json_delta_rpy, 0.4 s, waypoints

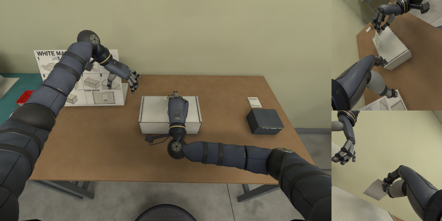R 568 -30 999, 91 -1 -41, 41 -1 91, 0, tips 15 42 123, 23 52 125, 6 53 125, -10 42 56, -22 42 51. L 626 199 1001, 0 18 -98, 0 98 18, 88, tips 15 5 124, 24 -98 125, 7 -98 125, -13 -111 120, -38 -123 85. Base. Head 0 52. Camera 126 0 1482, 62 0 -79, 0 -100 0

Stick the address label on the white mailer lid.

{"right": {"position": {"x": 1.9, "y": 9.3, "z": -0.6}, "rotation": {"roll": 0.0, "pitch": -0.2, "yaw": 0.9}, "thumb": {"thumb_x": 1.3, "thumb_y": 12.1, "thumb_z": -4.4}, "index": {"index_x": -2.1, "index_y": -8.8, "index_z": -3.7}, "middle": {"middle_x": -0.4, "middle_y": -6.6, "middle_z": -3.6}, "ring": {"ring_x": -0.2, "ring_y": 0.3, "ring_z": -0.3}, "little": {"little_x": 0.7, "little_y": -0.8, "little_z": 0.6}}, "left": {"position": {"x": -0.2, "y": -0.2, "z": 0.0}, "grip": 0.92, "thumb": {"thumb_x": -0.1, "thumb_y": 0.1, "thumb_z": 0.6}, "index": {"index_x": -0.1, "index_y": 0.4, "index_z": -0.1}, "middle": {"middle_x": 0.0, "middle_y": 0.2, "middle_z": 0.0}, "ring": {"ring_x": 0.3, "ring_y": -0.1, "ring_z": 0.1}, "little": {"little_x": 0.2, "little_y": 0.5, "little_z": 0.4}}, "head": {"pan": 0.2, "tilt": -0.2}}
